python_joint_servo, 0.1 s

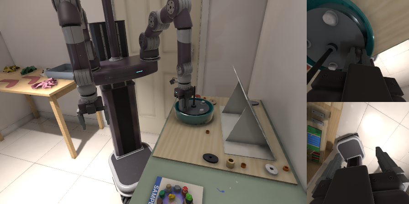R joints 10 18 40 111 0 11 0, 346 -237 935, 0 0 -100, -17 -98 0, 94. L joints 6 46 12 120 -2 3 -4, 373 224 885, 0 0 -100, 0 -100 0, 17. Torso joints 788. Base. Camera 1044 -270 1367, -80 37 -47, 45 89 -6
right.servo_j([0.168, 0.314, 0.692, 1.937, -0.001, 0.198, 0.007])
right.gripper.move(0.094)
left.servo_j([0.111, 0.799, 0.204, 2.091, -0.037, 0.047, -0.070])
left.gripper.move(0.017)
torso.move(0.788)
base.move(0.000, 0.000, 0.000)

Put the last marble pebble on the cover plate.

left.servo_j([0.112, 0.802, 0.205, 2.089, -0.038, 0.047, -0.071])
left.gripper.move(0.032)
